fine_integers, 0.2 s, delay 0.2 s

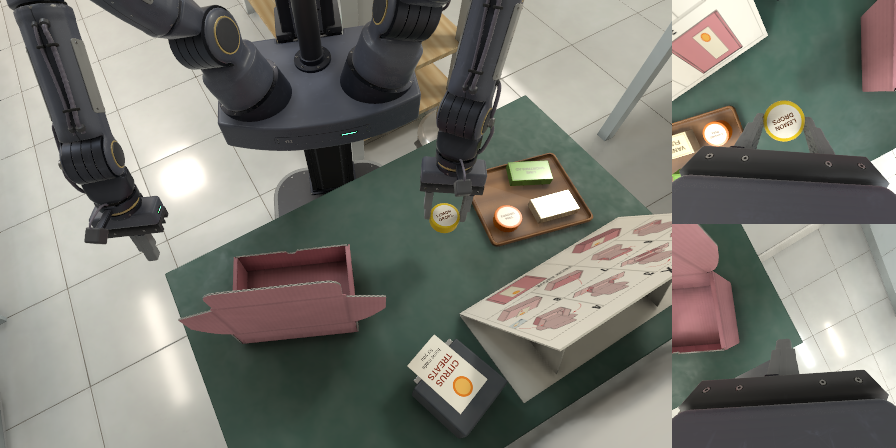R 442 -345 163, 26 -1 -97, -3 -100 0, 0. L 421 220 121, 25 -6 -97, -24 -97 0, 57. Base. Camera 835 21 886, -48 -2 -87, 11 99 -8
44168,-34525,16271,31068,-447,4057,0,42109,21956,12080,30614,-3806,3959,5677,0,0,0

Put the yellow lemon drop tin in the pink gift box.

44164,-34525,16259,31077,-445,4054,0,47904,13510,12911,30833,-2620,4070,5394,6,8,-1
